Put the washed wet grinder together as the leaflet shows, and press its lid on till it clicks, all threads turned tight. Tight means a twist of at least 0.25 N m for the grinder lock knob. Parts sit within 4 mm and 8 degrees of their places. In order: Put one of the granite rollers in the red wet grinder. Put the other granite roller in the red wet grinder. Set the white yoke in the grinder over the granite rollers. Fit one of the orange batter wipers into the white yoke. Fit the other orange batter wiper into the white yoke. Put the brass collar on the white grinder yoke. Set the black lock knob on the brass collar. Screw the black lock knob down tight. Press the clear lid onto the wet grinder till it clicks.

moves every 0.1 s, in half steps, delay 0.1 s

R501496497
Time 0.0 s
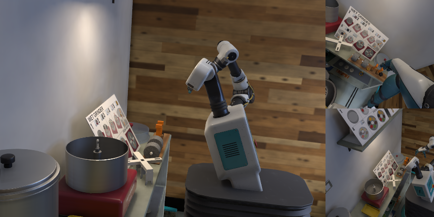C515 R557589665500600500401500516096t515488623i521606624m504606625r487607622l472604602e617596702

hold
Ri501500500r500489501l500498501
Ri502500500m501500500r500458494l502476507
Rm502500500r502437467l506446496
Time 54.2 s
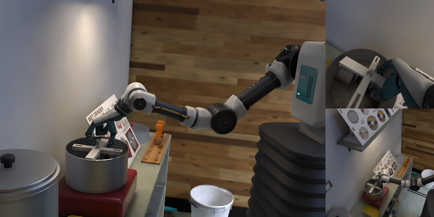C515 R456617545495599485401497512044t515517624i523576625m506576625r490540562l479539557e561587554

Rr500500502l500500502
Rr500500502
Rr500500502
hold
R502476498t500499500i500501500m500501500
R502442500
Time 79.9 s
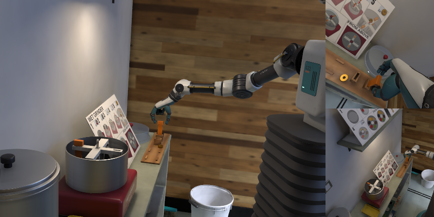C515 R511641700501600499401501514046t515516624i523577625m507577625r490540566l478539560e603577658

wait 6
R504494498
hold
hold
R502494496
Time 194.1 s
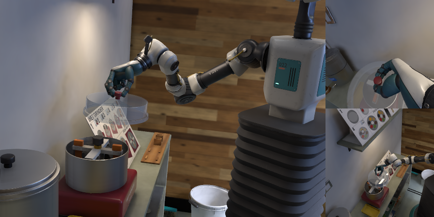C515 R469568544494574433400500509020t515527624i524561625m506563625r490542556l478542551e532581630

R468510492500504500500
R436530484500508500500
R432556474500508497500
R448570466502504497500
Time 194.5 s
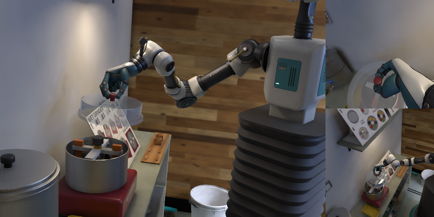C515 R461573542492574434401501512020t515527624i524561625m506563625r490542556l478542551e534587618

R470572471504502495500
R485566480502502494500
R498546493
R501526498501500498500
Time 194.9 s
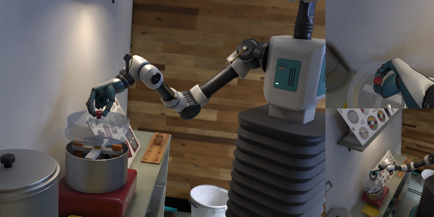C515 R454586537494576435401504513020t515527624i524561625m506563625r490542556l478542551e536592609

R503510500
R503500500
hold
hold
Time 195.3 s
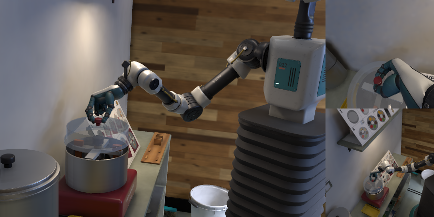C515 R454591537495576435401505513020t515527624i524561625m506563625r490542556l478542551e538593609

Rt502517495m501495498r500501500
hold
hold
hold
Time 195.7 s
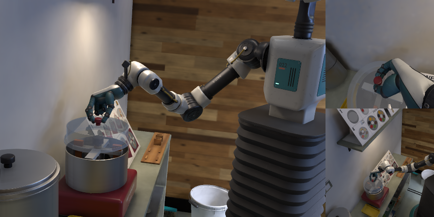C515 R454591537495576435401505513020t515527624i524561625m507564625r490543556l478542551e538593609

hold
R500508500501500498500
R497518500502500497500
R500522500
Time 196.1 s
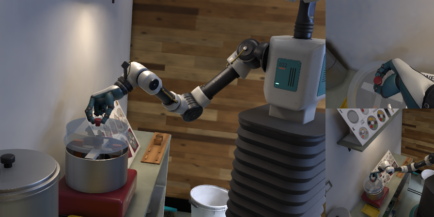C515 R454593537496577436401506513020t514527624i524561625m507564625r490543556l478542551e538593608

R502518501
R503518500t504516495m499493497
R503516500
R503512500
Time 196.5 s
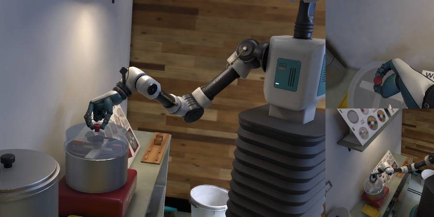C515 R454597537496577436401506513020t516527624i524561626m506563625r490543556l478542551e539595608

R503506500
R503500500
hold
hold
